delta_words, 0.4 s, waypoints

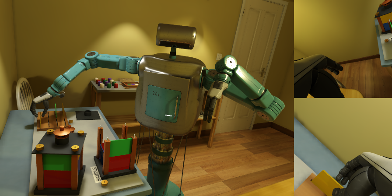R -568 517 1134, -7 100 -3, -90 -8 -42, 17, tips 15 30 124, 24 62 126, 7 63 125. L 288 284 800, 0 100 0, 42 0 91, 96, tips 15 12 123, 21 -106 124, 4 -106 125. Base. Camera 1384, 3 29 96, 99 -11 0

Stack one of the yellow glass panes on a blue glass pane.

R down 9 tipaway 0 close 15t500506500i500489499m500492500 L right 0 B500500500
